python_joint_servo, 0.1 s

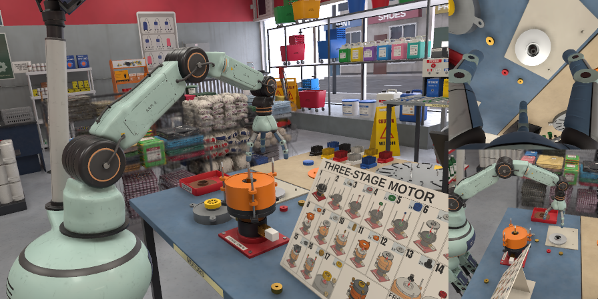R joints -12 43 62 -1 69 13, 604 129 982, -2 0 -100, 100 -1 -2, 140, tips 0 -78 147, 68 38 147, -67 39 147. Torso joints 273. Base. Camera -186 -898 1327, 50 83 -24, 85 -53 -8
arm.servo_j([-0.208, 0.744, 1.074, -0.026, 1.202, 0.225])
arm.gripper.move(0.140)
arm.move_thumb(0.000, -0.078, 0.147)
arm.move_index(0.068, 0.038, 0.147)
arm.move_middle(-0.067, 0.039, 0.147)
torso.move(0.273)
base.move(0.000, 0.000, 0.000)

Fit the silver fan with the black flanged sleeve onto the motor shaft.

arm.servo_j([-0.222, 0.858, 0.996, -0.026, 1.156, 0.239])
arm.move_index(0.068, 0.039, 0.147)
arm.move_middle(-0.068, 0.039, 0.147)
